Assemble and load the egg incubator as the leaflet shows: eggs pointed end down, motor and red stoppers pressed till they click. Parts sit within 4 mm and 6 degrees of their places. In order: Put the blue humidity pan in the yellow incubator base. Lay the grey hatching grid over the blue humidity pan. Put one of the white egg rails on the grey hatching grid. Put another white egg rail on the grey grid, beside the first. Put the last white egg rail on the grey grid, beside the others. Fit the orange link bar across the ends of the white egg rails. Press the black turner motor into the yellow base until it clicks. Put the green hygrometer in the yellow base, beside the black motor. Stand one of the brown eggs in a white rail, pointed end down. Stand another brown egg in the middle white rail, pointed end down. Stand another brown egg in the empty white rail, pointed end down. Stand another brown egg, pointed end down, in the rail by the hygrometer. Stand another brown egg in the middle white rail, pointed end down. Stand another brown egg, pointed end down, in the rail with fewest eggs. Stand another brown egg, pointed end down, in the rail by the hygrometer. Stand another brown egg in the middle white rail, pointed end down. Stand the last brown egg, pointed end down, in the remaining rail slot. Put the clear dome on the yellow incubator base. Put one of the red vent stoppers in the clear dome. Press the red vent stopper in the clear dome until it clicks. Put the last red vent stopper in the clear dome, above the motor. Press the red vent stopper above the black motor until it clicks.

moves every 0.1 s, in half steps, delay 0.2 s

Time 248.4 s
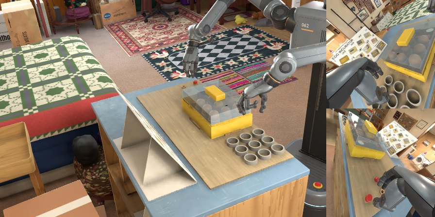C530 R523708694500600500457500410033t517522624i526571625m506572625r487540567e596614757 L570684556501600500599499487051t517487624i527420624m506420625r487460567e682621556

L492482478
L498492493500504500500
hold
hold
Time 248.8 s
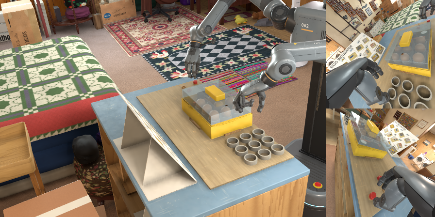C530 R524709695501600500457501410033t517522624i526571625m506572625r487540567e596613757 L568679550501600501597499476051t517487624i527420624m506420625r487460567e678624557

hold
hold
R501512498500498500500
R503524500
R503534500502500501500
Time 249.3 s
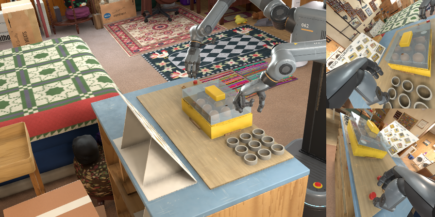C530 R524710695501600500457501410033t517522624i526571625m506572625r487540567e596614757 L568679550501600501597499476051t517487624i527420624m506420625r487460567e678624557

R500538500t500503500i500498500m500497500
R501534498t500505500i500496500m500494500
R500524500t500505500i500496500
R500512500t500505500i500496500m500494500
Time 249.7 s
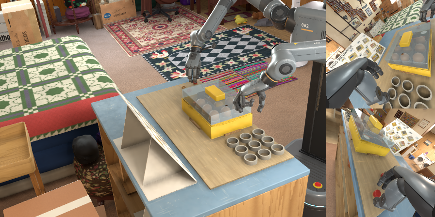C530 R525717695501600501457501410029t517524624i526570625m506570625r487540567e592616756 L568679550501600501597499476051t517487624i527420624m506420625r487460567e678624557

Rt500504500i500496500m500494500
Rt500504500i500496500m500494500
Rt500504500i500495500m500494500 L500500500
Rt500499500i500495500m500499499
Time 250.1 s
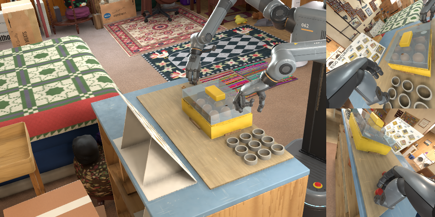C530 R524719695500600501457501410018t517529624i525565625m506563625r487540567e592617756 L568679550501600501597499476051t517487624i527420624m506420625r487460567e678624557

Rt500499500i500495500m500500499
Ri500497500
Rt501510498i500498499m500495499r500500499
Rt501514496i500497498m500493498r500500497
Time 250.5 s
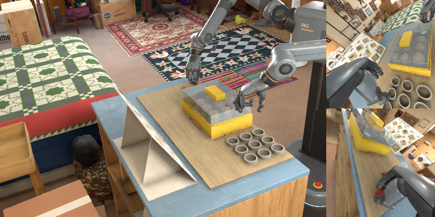C530 R524719695500600501457501410017t517528624i525561625m506562625r487540567e592617756 L568679550501600501597499476051t517487624i527420624m506420625r487460567e678624557

Rt501512497
Rt501512497i500495499m500493498r500500497
Rt501513496i500494498m500492497r500500497
Rr500500497
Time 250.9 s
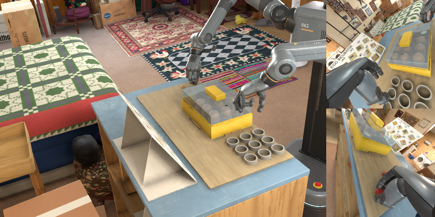C530 R524719695500600501457501410014t517531623i525561624m506561625r487540564e592617756 L568679550501600501597499476051t517487624i527420624m506420625r487460567e678624557

Rt501514496r500500497
Rr500500497
Ri500494498m500492496
Rt501515496m500491496r500501497
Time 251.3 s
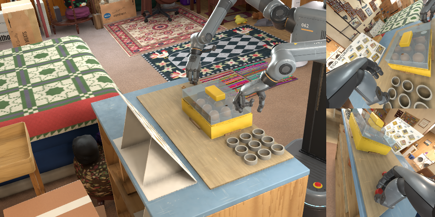C530 R524719695500600501457501410013t517531623i525561624m506561625r487540560e592617756 L568679550501600501597499476051t517487624i527420624m506420625r487460567e678624557

hold
R501500498i499493498
Rt501516495r500501499
hold
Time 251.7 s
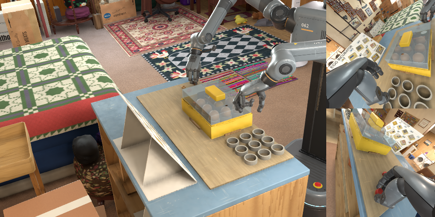C530 R524719695500600501457501410013t517531624i525561624m506560625r487541558e592617756 L568679550501600501597499476051t517487624i527420624m506420625r487460567e678624557

Rm500491496r500501499
Rt501517495r500501499
R501490498m500490496
R502474497
R506454482500498500500t502518494i499492498
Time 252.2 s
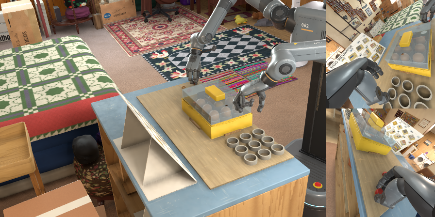C530 R525719695500600501457501410013t517531624i525561624m506561625r486542556e592617756 L568679550501600501597499476051t517487624i527420624m506420625r487460567e678624557

R514440457500494500500
R520436429500492500500
R525440407500492500500
R528442397500490500500
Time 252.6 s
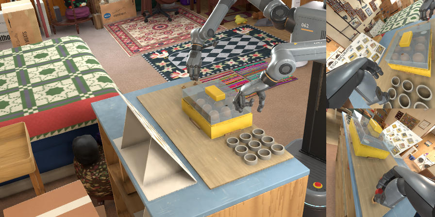C530 R526708688500600501460501408013t517531623i525561625m506561625r486543556e595614757 L568679551501600501597499476051t517487624i527420624m506420625r487460567e678624557

R529444396500490500500
R531444397498490499500
R531446397498490499500
R530450394497490500500
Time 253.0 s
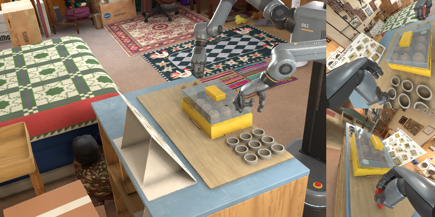C530 R532696666500600501466501406013t517531623i525561625m506561625r486543556e589617754 L568679550501600501597499476051t517487624i527420624m506420625r487460567e678624557

R530456391499490502500
R530462388500490500500e440542447
R531466387498490499500e440540434
R532472385497488500500
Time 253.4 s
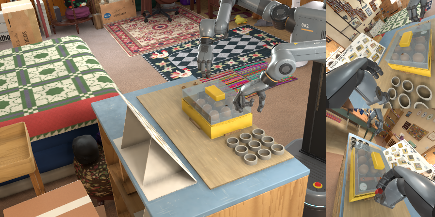C530 R538685643500600501473501404013t517531623i525561625m506561625r486543556e578626745 L568679551501600500597499476051t517487624i527420624m506420625r487460567e678624557

R534482386499488502500
R534488384500488500500
R532496382500490500500
R531504387499490502500m500489495
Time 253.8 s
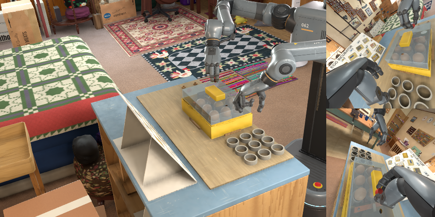C530 R545680618500600501481501402013t517531623i525561625m506561625r486543556e566635727 L568679550501600500597499476051t517487624i527420624m506420625r487460567e678624557

R529512396497490500500
R525518417497492500500
R515518446e495510448
R507514472499498502500
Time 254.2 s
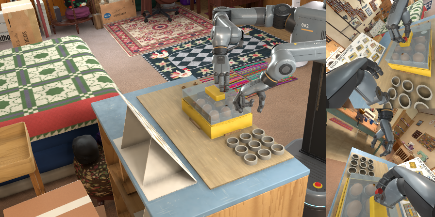C530 R552682594501600501489501401013t517531623i525561625m506561625r486543556e561642705 L568679550501600500597499476051t517487624i527420624m506420625r487460567e678624557

hold
hold
hold
R500500500
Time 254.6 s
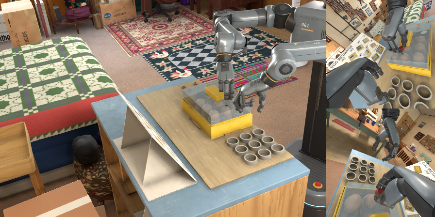C530 R553684588500600501490501400013t517531623i525561625m506561625r486543556e561642702 L568679550501600501597499476051t517487624i527420624m506420625r487460567e678624557

R500502500
R498506499
R496508499
R496510499
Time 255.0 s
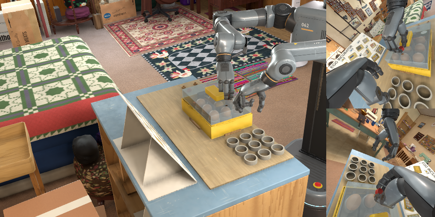C530 R553685588500600500490500400013t517531623i525561625m506561625r486543556e561642702 L568679550501600501597499476051t517487624i527420624m506420625r487460567e678624557

R496510499
R498510499t501517495
R498508499
R497508498
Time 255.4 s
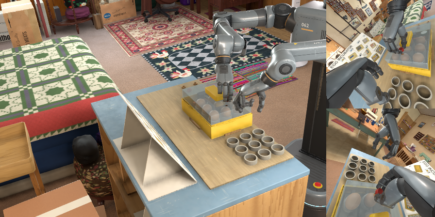C530 R552687588500600501490501400013t517531623i525561625m506561625r486543556e561643702 L568679550501600501597499476051t517487624i527420624m506420625r487460567e678624557

R497508498
R497510500
R497510500
R497510500
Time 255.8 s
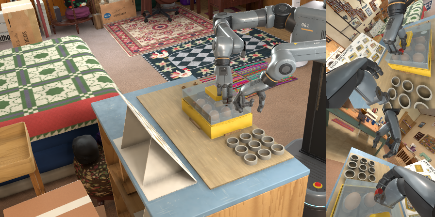C530 R551689588500600500490500400013t517531624i525561625m506560625r486543556e561644701 L568679550501600501597499476051t517487624i527420624m506420625r487460567e678624557

R498510499
R500510500
R500510500
R500510500
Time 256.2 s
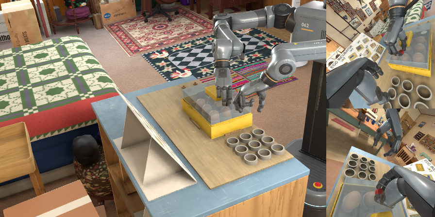C530 R551691588500600501490501400013t517531624i525561625m506560625r486543556e561645701 L568679550501600501597499476051t517487624i527420624m506420625r487460567e678624557

R500510500
R500510500
R500512500
R500500500
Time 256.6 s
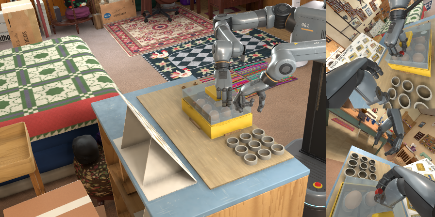C530 R551692587500600500490500400013t517531624i525561625m506560625r486543556e561646701 L568679551501600500597499476051t517487624i527420624m506420625r487460567e678624557

hold
hold
hold
hold
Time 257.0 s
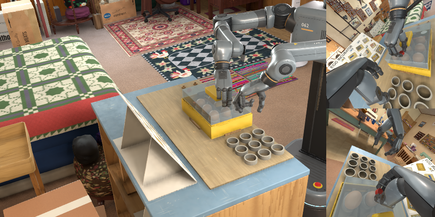C530 R551692587500600501490501400013t517531624i525560625m506560625r486543556e561646701 L568679550501600501597499476051t517487624i527420624m506420625r487460567e678624557

hold
Rt500509498i500496499m500494498
Rt500501500i500499500m500499500
Rt500499500i500501500m500501500
Rt500499500i500502500m500502500
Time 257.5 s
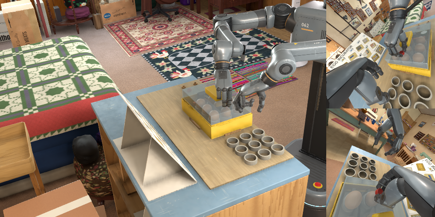C530 R551692587500600500490500400014t516530624i525561625m506561625r486543556e561646701 L568679550501600501597499476051t517487624i527420624m506420625r487460567e678624557

Rt500498500i500503500m500502500
Rt500497500i500503500m500503500
Rt500492499i501508499m500509499r500499504
Rt500492499i501506500r500499505
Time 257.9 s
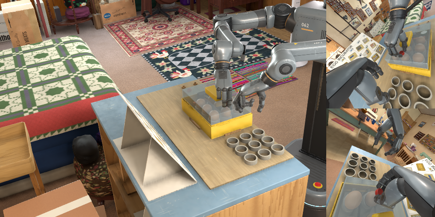C530 R551692587500600501490501400019t516528624i525564625m506563625r486543556e561646701 L568679550501600501597499476051t517487624i527420624m506420625r487460567e678624557

Rt501492499m500505499r500500506
Rt500498500m500501500r500499506
R502492501t500502500r500499505
R502482501t500503501r500499504
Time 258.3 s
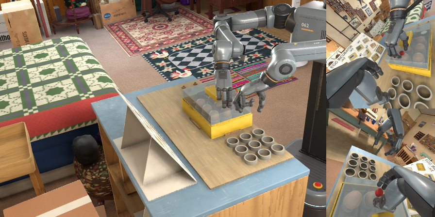C530 R551692587500600500490500400033t517520623i526570625m506571624r487542563e561646701 L568679550501600501597499476051t517487624i527420624m506420625r487460567e678624557

R499476494
R496476482
R496484473
R497494472
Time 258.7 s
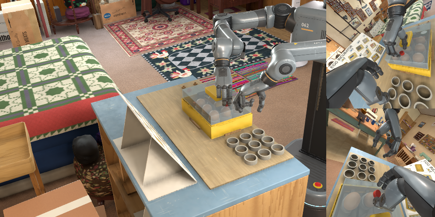C530 R550688586500600500490500400031t517523624i526570625m506571624r487541566e561645699 L568679551501600500597499476051t517487624i527420624m506420625r487460567e678624557

R499500479
hold
hold
hold
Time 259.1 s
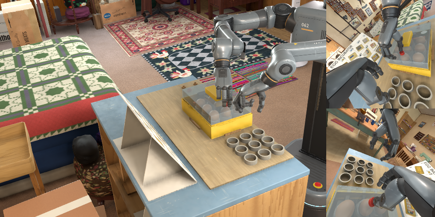C530 R550687581500600501490501400030t517523624i526570625m506571624r487541566e562645695 L568679550501600501597499476051t517487624i527420624m506420625r487460567e678624557

hold
hold
R500504500
R500508500
R500512500
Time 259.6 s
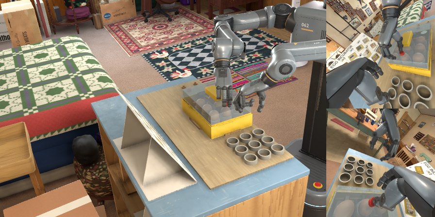C530 R550688582500600500490500400030t517523624i526570625m506571624r487541566e562645695 L568679550501600501597499476051t517487624i527420624m506420625r487460567e678624557

R500512500
R500512500
R500514500
R498516499
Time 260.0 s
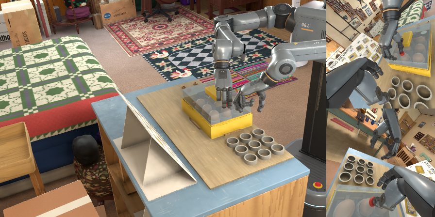C530 R550689582500600500490500400031t517523624i526570625m506571624r487541566e562646695 L568679551501600500597499476051t517487624i527420624m506420625r487460567e678624557

R498502499t500501500
hold
hold
hold
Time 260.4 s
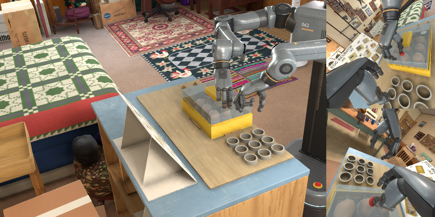C530 R550689581500600501490501400031t517523624i526570625m506571624r487541566e562646695 L568679550501600501597499476051t517487624i527420624m506420625r487460567e678624557

Rt500501499
hold
R500496500
R500482500500500500500
R500462500
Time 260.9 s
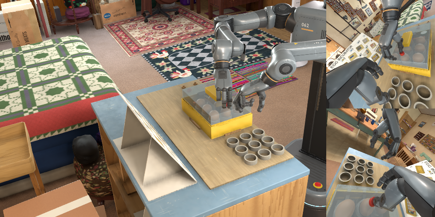C530 R550689582500600501490501400030t517523623i526570625m506571624r487541566e562646695 L568679550501600501597499476051t517487624i527420624m506420625r487460567e678624557

R502442501t500500501
R502436501
R500448500
R500470500
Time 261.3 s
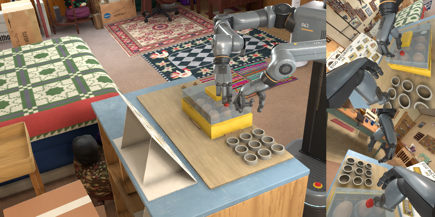C530 R550680582500600501490501400030t517524623i526570625m506571624r487541566e562642694 L568679550501600501597499476051t517487624i527420624m506420625r487460567e678624557

R500486500
R500496500
hold
hold
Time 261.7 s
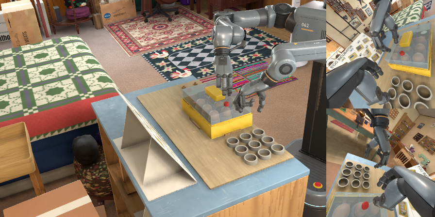C530 R550674582500600501490501400030t517524624i526570625m506571624r487541566e562640694 L568679550501600501597499476051t517487624i527420624m506420625r487460567e678624557

Rt500499500i500501500m500499500
Rt500493501i501508502m500493497
Rt500481501i502521502m500482483
Rt500472500i502527501m500475464
Rt500472498i502525498m500481457
Rt500479497i502517497m500493472
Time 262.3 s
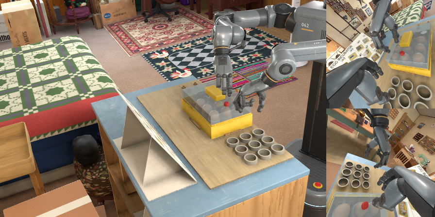C530 R550674582500600501490501400041t517513625i527584627m506557614r487541566e562640694 L568679550501600501597499476051t517487624i527420624m506420625r487460567e678624557

Rm500498488
Rm500500495
Rm500499496
hold
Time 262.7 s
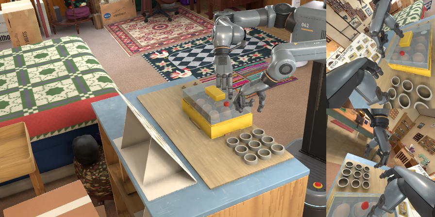C530 R550674582500600501490501400070t517488622i529605624m506544579r487541566e562640694 L568679550501600501597499476051t517487624i527420624m506420625r487460567e678624557

R496500502
R485498503494504501500
R467494507488508503500
R448492515481510505500e497500536
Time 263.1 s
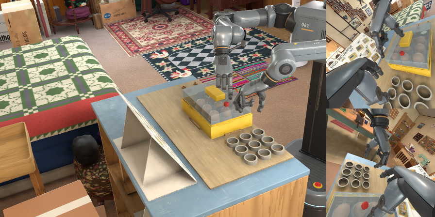C530 R549674582500600500490500400071t517487622i529605624m506543575r487541566e562640695 L568679550501600501597499476051t517487624i527420624m506420625r487460567e678624557

R431488522475512509500
R418482532470516512500
R408474542466516517500
R404468557463514521500e508498583
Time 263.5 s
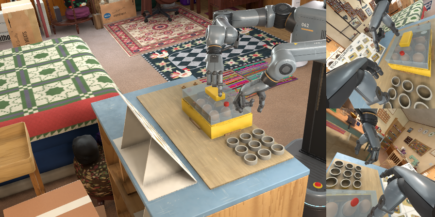C530 R537672585494599485482484403071t517487622i529605624m506543575r487541566e561641705 L568679550501600501597499476051t517487624i527420624m506420625r487460567e678624557

R406458571462514526500e514492592
R417450582462508531500e523490597
R434444590464502535500e529482595
R454448591470496538500e536474590
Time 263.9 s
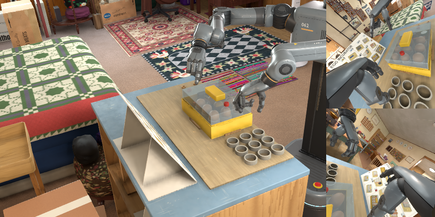C530 R516664597475589461478456413071t517487622i529605624m506543575r487541566e564640724 L568679550501600501597499476051t517487624i527420624m506420625r487460567e678624557

R466466591481488544500
R469508590494480549500
R470540593506476551500
R476560598513474548500
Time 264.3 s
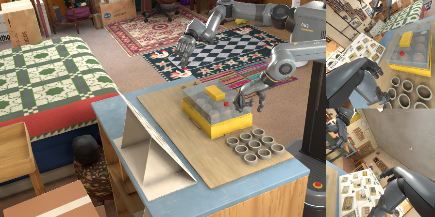C530 R505654616454569444499437422071t517487622i529605624m506543575r487541566e572634740 L568679551501600501597499476051t517487624i527420624m506420625r487460567e678624557

R492566603516472544500
R507570610520470539500
R519568615521468532500
R529564612521468522500
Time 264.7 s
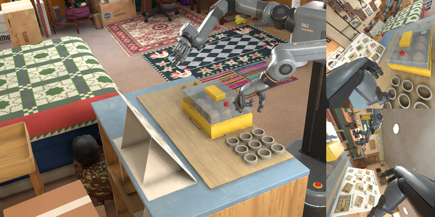C530 R502666638443557440535451420071t517487622i529605624m506543575r487541566e579628748 L568679550501600501597499476051t517487624i527420624m506420625r487460567e678624557

R532558607519470515500
R534550599517472511500
R534540586515476507500
R530532572512482504500
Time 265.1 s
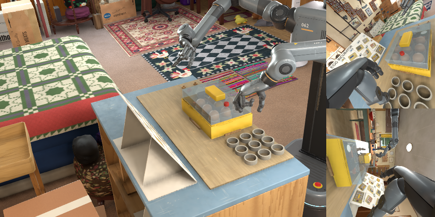C530 R508679661448557436559470426071t517487622i529605624m506543575r487541566e586623753 L568679550501600501597499476051t517487624i527420624m506420625r487460567e678624557

R525524555509486502500
R518516535506490499500
R508508516
hold
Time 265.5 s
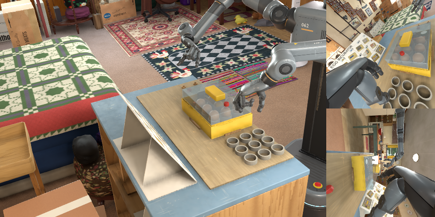C530 R515685675455560434569477432071t517487622i529605624m506543575r487541566e589620755 L568679551501600501597499476051t517487624i527420624m506420625r487460567e678624557

hold
R500500500
hold
R500502500t500510502i499491502
R500514500t500516502i499486502
R500524500t500517501i499485501
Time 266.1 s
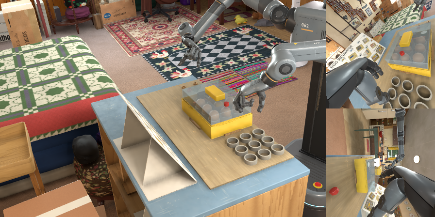C530 R516686676456561434570477432071t517487622i529605624m506543575r487541566e589620755 L568679550501600501597499476051t517487624i527420624m506420625r487460567e678624557

R499530502t500512500i499489500
R499532502t500510500i499490500
R500534500t500512500i499489500
R503532500t500515500i499489500
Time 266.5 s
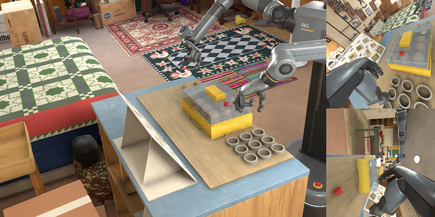C530 R516691676456561434570477432044t517506624i527588625m506543575r487541566e587623754 L568679550501600501597499476051t517487624i527420624m506420625r487460567e678624557

R503530500t500511500i499489500
R500532500t500507500i500495500
R499532502t500499500i500494500
R500532500t500501500
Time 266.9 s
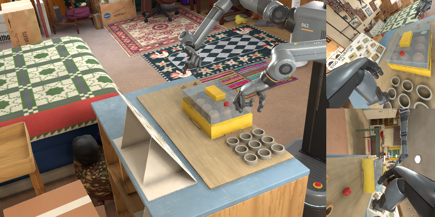C530 R516698676456561434570477433023t517520624i526575625m506543575r487541566e585626754 L568679550501600501597499476051t517487624i527420624m506420625r487460567e678624557

R500532500t500501499i499494499m500500499
R500532500t500500499i500499500
R502530501t500501500
R502530501
